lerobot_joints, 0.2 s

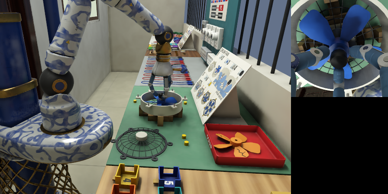R joints -51 18 -8 109 3 53 155, 358 292 908, 0 0 -100, -40 -92 0, 34, tips 0 -25 146, 22 13 147, -22 11 146. Torso joints 454. Base. Camera 613 -569 1256, -33 87 -38, 93 36 1
{"j1.pos": -51.1, "j2.pos": 17.7, "j3.pos": -8.1, "j4.pos": 109.4, "j5.pos": 3.3, "j6.pos": 53.0, "j7.pos": 154.7, "grip.pos": 24, "thumb_x.pos": 0.0, "thumb_y.pos": -25.3, "thumb_z.pos": 146.3, "index_x.pos": 22.1, "index_y.pos": 12.7, "index_z.pos": 146.6, "middle_x.pos": -21.6, "middle_y.pos": 11.2, "middle_z.pos": 146.2, "t1.pos": 454.3, "forward.pos": 0.0, "left.pos": 0.0, "turn_left.pos": 0.0}

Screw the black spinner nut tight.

{"j1.pos": -49.0, "j2.pos": 17.9, "j3.pos": -5.5, "j4.pos": 108.9, "j5.pos": 2.1, "j6.pos": 53.6, "j7.pos": 140.9, "grip.pos": 27, "thumb_x.pos": 0.0, "thumb_y.pos": -27.3, "thumb_z.pos": 146.3, "index_x.pos": 24.1, "index_y.pos": 13.7, "index_z.pos": 146.6, "middle_x.pos": -24.6, "middle_y.pos": 14.2, "middle_z.pos": 146.1, "t1.pos": 454.3, "forward.pos": 0.1, "left.pos": 0.0, "turn_left.pos": 0.0}
